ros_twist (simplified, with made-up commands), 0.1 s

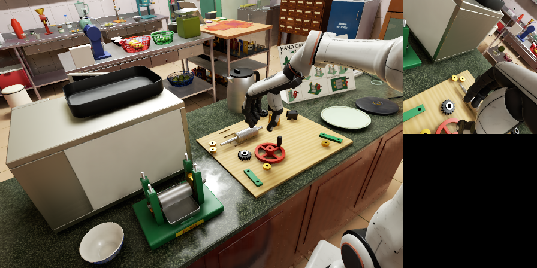R 470 -229 169, 0 1 -100, 99 11 0, 40, tips 22 36 176, 30 97 178, 6 97 178, -18 98 173, -40 101 155. Base. Camera 124 412 626, 58 -59 -56, -75 -66 -9

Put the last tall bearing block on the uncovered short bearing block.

twist: {linear: {x: 0.046, y: -0.257, z: -0.070}, angular: {x: 0.02, y: -0.02, z: -1.07}}
gripper: {position: 0.040}
thumb: {thumb_x: 0.000, thumb_y: 0.000, thumb_z: 0.000}
index: {index_x: 0.000, index_y: 0.000, index_z: 0.000}
middle: {middle_x: 0.000, middle_y: 0.000, middle_z: 0.000}
ring: {ring_x: 0.000, ring_y: 0.000, ring_z: 0.000}
little: {little_x: 0.000, little_y: 0.000, little_z: 0.000}
cmd_vel: {linear: {x: 0.000, y: 0.000}, angular: {z: 0.00}}
